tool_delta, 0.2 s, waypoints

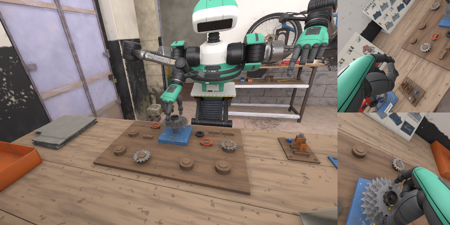R -5 305 598, -1 100 -1, -62 -1 -79, 58, tips 15 -3 124, 15 96 126, 7 44 74, -10 41 65, -22 39 58. L 440 140 554, -1 100 1, 67 0 74, 0, tips 33 -78 94, 29 -110 122, 6 -40 64, -10 -38 59, -22 -37 54. Base. Camera 421, -4 43 90, 100 10 0

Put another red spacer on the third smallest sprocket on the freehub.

R504499490500500499499t500501500i500500500m500500499r500499501l501500501 Lt500500500i500499500m500501500r500500501l500500500 B500500500
